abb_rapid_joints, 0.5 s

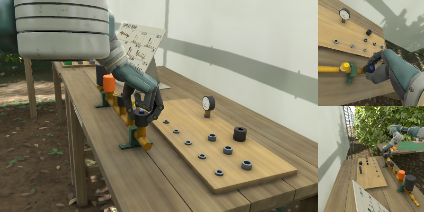R joints 108 66 -112 138 -125 89 -76, 434 -221 105, -1 0 -100, 86 -51 -1, 26, tips 16 27 124, 24 68 125, 7 68 125, -10 40 61, -21 39 55. Torso joints 663. Base. Camera 143 -802 369, 48 81 -34, 87 -49 4
MoveAbsJ [107.7,66.0,-112.3,137.6,-125.5,89.0,-76.0], vmax, fine, tool0;
g_MoveTo 25.8;
Set_thumb [15.6,27.2,124.0];
Set_index [23.8,68.2,125.1];
Set_middle [6.5,67.9,125.0];
Set_ring [-9.9,40.0,61.3];
Set_little [-20.7,39.3,55.4];
Set_torso [662.9];
Set_base [0.0,0.0,0.0];

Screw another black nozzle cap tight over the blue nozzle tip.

MoveAbsJ [112.8,44.1,-119.7,118.2,-91.0,107.2,-15.5], vmax, fine, tool0;
g_MoveTo 11.0;
Set_thumb [16.6,46.2,118.1];
Set_index [22.3,57.8,122.3];
Set_middle [6.1,58.0,121.4];
Set_ring [-9.9,40.4,57.8];
Set_little [-21.1,40.3,52.3];
Set_base [0.1,0.0,0.0];
